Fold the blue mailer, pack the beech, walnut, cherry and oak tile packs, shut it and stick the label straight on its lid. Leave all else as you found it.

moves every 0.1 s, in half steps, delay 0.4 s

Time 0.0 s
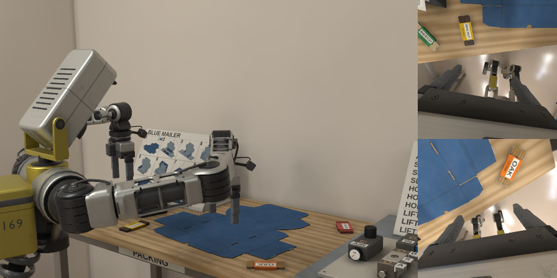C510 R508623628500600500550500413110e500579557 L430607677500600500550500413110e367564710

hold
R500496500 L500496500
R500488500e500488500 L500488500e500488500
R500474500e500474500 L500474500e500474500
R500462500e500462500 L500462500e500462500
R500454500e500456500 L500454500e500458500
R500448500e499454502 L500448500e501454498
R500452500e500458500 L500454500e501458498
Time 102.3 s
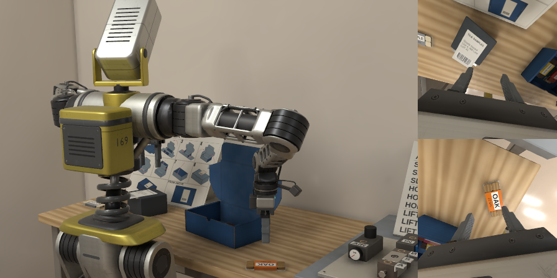C510 R537637623500600500487500401062e544550559 L445608737500600500583500444062e374543738

R500544500
R500526500
hold
hold
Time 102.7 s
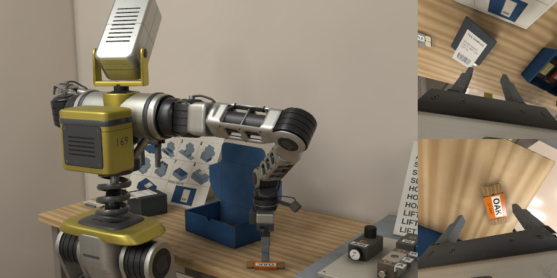C510 R537651622500600500486500401106e550552568 L445608737500600500583500444062e374543738

hold
R500500500500500500460
R500500500500500500460
R500500500500500500460
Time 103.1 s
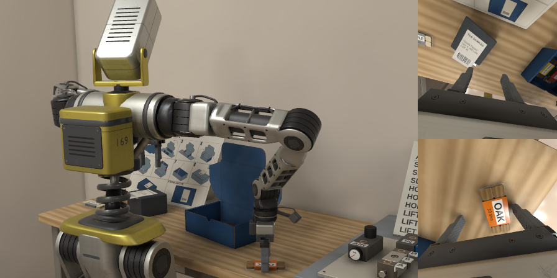C510 R537655622500600500486500401106e552552571 L445608737500600500583500444062e374543738

R500500500500500500460
R500500500500500500460
R500500500500500500490
R500500500500500500490
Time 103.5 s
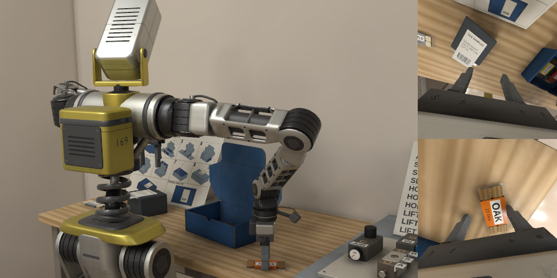C510 R537655622500600500486500401055e552552571 L445608737500600500583500444062e374543738

R500500500500500500490
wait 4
R500464500500500500507
R499428502e470480450 Le501500498
R498416508500498500500e471482455
R493426519500494500500e484490475
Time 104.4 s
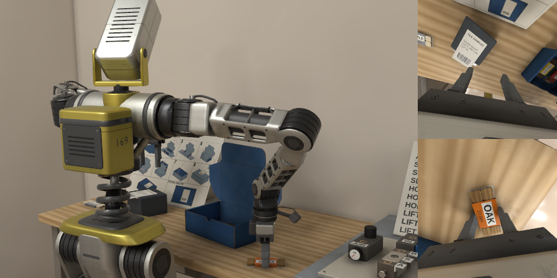C510 R537655622500600500486500401045e552552571 L445608737500600500583500444062e374543738

R485446548499486502500
R475466574501480504500
R469478591501476504500
R466484599503474505500
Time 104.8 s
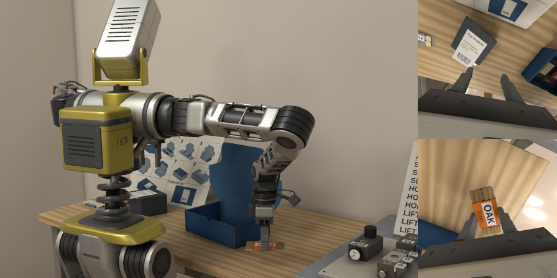C510 R536639624500600500488500401045e546549562 L445608737500600500583500444062e374543738

R464484600502472507500
R464482598504472507500
R466480592509470507500
R469476583513468506500
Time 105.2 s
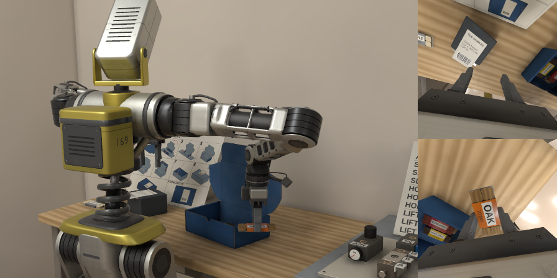C510 R530634643497600501505501400045e557552580 L445608737500600500583500444062e374543738

R473470574519464505500
R476466564528462506500
R479462554534460505500
R479456546538458506500
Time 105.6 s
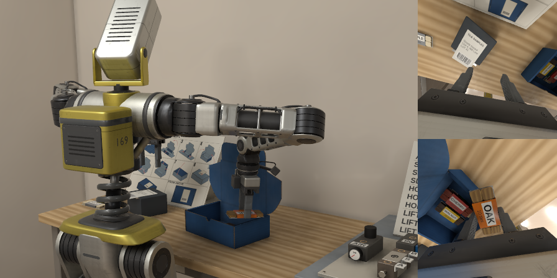C510 R523629663491600505528507404045e562553600 L445608737500600500583500444062e374543738

R479452538542456507500
R480452534542458505500
R481466532532464503500
R479484530519474499500
